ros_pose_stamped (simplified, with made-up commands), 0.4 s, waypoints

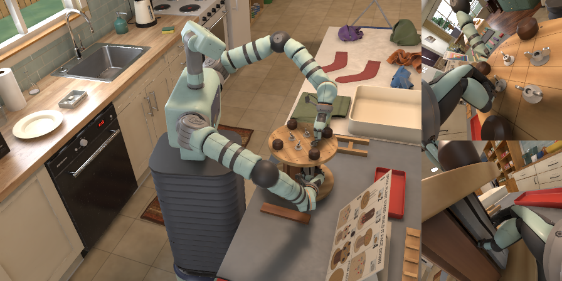R 472 -68 117, -39 88 -27, 91 41 0, 40, tips 15 12 104, 19 64 105, 4 65 105. L 497 -5 239, 0 0 -100, 18 98 0, 0, tips 18 -37 67, 14 -43 105, 5 -37 62. Base. Camera 415 -1307 1234, -21 77 -60, 98 19 -11
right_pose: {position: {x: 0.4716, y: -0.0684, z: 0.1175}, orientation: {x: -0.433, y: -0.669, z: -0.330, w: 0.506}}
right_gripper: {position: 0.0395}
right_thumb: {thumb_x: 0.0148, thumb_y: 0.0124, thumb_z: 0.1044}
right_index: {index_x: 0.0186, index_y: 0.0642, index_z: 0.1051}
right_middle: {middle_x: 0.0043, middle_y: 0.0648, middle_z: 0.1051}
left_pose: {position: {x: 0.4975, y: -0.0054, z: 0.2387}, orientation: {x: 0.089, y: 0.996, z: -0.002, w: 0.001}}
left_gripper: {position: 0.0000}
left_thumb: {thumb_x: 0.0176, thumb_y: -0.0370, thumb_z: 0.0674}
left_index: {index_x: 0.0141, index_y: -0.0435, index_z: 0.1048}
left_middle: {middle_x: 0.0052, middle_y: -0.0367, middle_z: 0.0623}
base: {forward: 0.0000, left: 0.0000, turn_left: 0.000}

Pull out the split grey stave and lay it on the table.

right_pose: {position: {x: 0.4710, y: -0.0681, z: 0.1135}, orientation: {x: -0.436, y: -0.669, z: -0.327, w: 0.505}}
right_gripper: {position: 0.0250}
right_thumb: {thumb_x: 0.0142, thumb_y: 0.0514, thumb_z: 0.0904}
right_index: {index_x: 0.0173, index_y: 0.0391, index_z: 0.0972}
right_middle: {middle_x: 0.0039, middle_y: 0.0516, middle_z: 0.1010}
left_pose: {position: {x: 0.4684, y: -0.0131, z: 0.2387}, orientation: {x: 0.089, y: 0.996, z: -0.001, w: 0.001}}
left_thumb: {thumb_x: 0.0173, thumb_y: -0.0368, thumb_z: 0.0678}
left_index: {index_x: 0.0155, index_y: -0.0362, index_z: 0.1031}
left_middle: {middle_x: 0.0054, middle_y: -0.0370, middle_z: 0.0629}
